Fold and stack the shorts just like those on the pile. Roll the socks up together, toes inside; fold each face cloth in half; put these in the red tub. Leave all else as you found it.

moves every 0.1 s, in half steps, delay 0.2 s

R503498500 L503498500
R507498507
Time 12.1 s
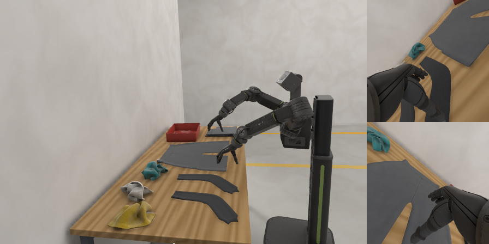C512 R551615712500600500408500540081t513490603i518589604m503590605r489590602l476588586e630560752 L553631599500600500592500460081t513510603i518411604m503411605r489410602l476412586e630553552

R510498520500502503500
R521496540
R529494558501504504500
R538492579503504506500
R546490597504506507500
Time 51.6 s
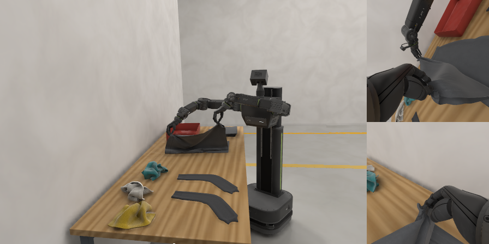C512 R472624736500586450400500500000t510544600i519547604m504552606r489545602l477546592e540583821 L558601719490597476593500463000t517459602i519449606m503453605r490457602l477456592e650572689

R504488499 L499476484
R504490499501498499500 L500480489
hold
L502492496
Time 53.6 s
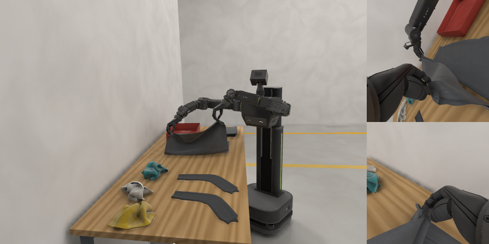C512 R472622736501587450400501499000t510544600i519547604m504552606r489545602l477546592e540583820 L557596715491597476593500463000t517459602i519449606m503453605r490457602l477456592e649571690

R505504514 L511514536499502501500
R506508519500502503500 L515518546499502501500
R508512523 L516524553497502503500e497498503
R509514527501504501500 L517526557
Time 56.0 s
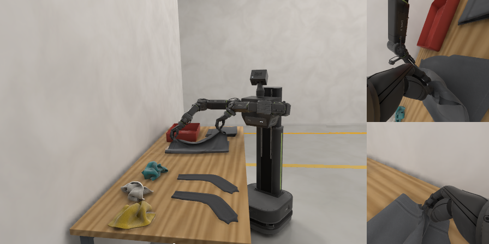C512 R477641761496586450400500507000t510544600i519547604m504552606r489545602l477546592e541589845 L567628761484593468591501458000t517459602i519449606m503453605r490457602l477456592e633578701

R505528514 L511558533497502503500
R505526514500502500500 L510560529497502503500
R505526514501504501500 L509562527
R505526512 L509562524e481552518
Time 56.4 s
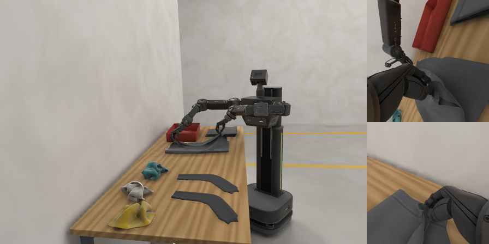C512 R477646763495586450400500509000t510544600i519547604m504552606r489545602l477546592e541590846 L568637766483592466590500456000t517459602i519449606m503453605r490457602l477456592e629582705

R504526510 L508562523499502501500e484570512
R505524509500502500500 L508558517e490580512
R504520507500502500500 L507552513497502503500e497582506
R504516504 L507542510e501574504
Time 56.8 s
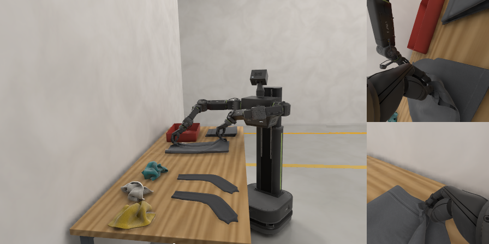C512 R477651765494586450401499511000t510544600i519547604m504552606r489545602l477546592e541592847 L569647770482592465590500456000t517459602i519449606m503453605r490457602l477456592e627591707

R503510503500502500500 L504530507e503556503
L504518504e503538503
Le501518501
L503504500
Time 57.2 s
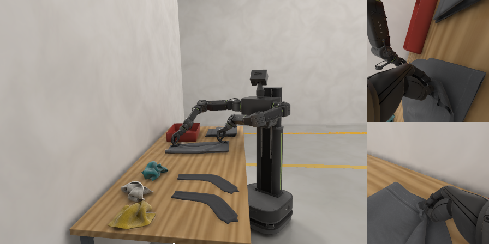C512 R477653766494586450401500512000t510544600i519547604m504552606r489545602l477546592e541593847 L569653772481591464589501455000t517459602i519449606m503453605r490457602l477456592e627601707

hold
hold
hold
hold
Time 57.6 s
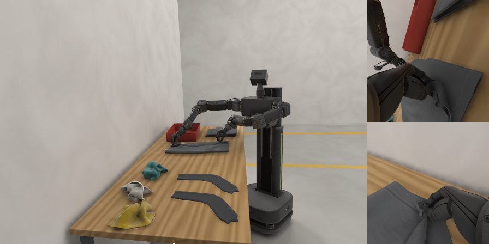C512 R477654766494586450401500512000t510544600i519547604m504552606r489545602l477546592e541593847 L569654772481591464589501455000t517459602i519449606m503453605r490457602l477456592e627602707

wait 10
R504500502504500499500 L503500500501500499500e501510501
R504502502510500499500t506518489i498486494m500489496r500501500l500501500 L504502502503500497500t500478486i497521491m501507496r500499500l500498500e504518499
R503502503519500497500t504502499i498495498m500495498r500504500l500504500 L506504503506500495500t498495497i498510496m500501499r500494500l500496500e503514500
R503502503524500497500t503487504i499502501m499498499r500506500l500506500 L505506506510500493500t496509502i498503499m500499500r500493500l499493500e503506497
R504502510528500496500t503478504i499509501m499504499r500511500l499510500 L507504513513500493500t495518503i497496499m500492500r500492500l499489500e501510501
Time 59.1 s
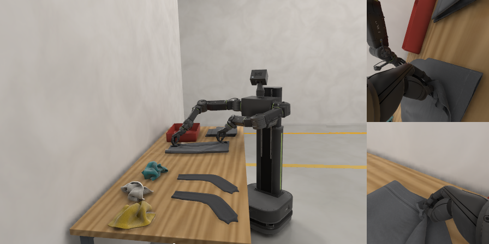C512 R478654766494588454401500512000t510544600i519547605m504552606r489546602l477547592e541592846 L569655772482592465589500455000t517460602i521449606m504452605r490456602l477454592e627604707

R505502517530500497500t504481505i499505501m500499499r500503500l500503500 L509504522513500493500t495515503i498501499m500497500r500496500l500495500e501520504
R505502523527500497500t504480502i499508500m500505500r500506500l500506500 L513502529512500495500t496517502i499494500m500492501r500493500l500494500
R505502526524500497500i500502500m500501500r500501500l501502500 L514502533510500496500t499505500i500498500m500498500r500496500l501498500
R506500527521500497500t501484499i500507500m500507500r500508500l501508500 L514500536510500496500t501506500i500492500m500493500r500491500l501492500
